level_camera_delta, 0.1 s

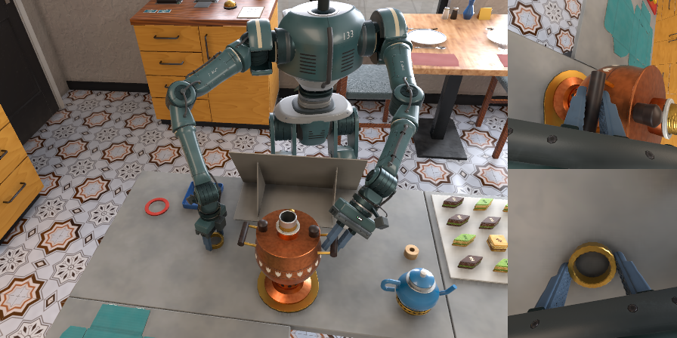R -183 1011 850, 0 100 1, 47 0 88, 59. L 151 826 653, -62 66 -42, -77 -62 16, 18. Base. Camera 1024, -4 64 76, 100 5 0

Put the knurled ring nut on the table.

R500505500500500500490 L500500499500500500482 B500500500
